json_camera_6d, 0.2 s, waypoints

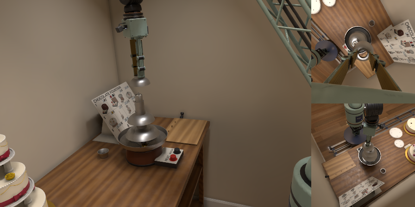R -81 -154 1131, 7 93 35, -40 -30 87, 49. Camera 665, -7 -94 -33
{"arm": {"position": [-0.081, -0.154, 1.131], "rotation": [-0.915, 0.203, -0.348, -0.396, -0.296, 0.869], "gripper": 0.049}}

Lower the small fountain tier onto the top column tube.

{"arm": {"position": [-0.087, -0.151, 1.092], "rotation": [-0.915, 0.201, -0.349, -0.395, -0.280, 0.875], "gripper": 0.037}}
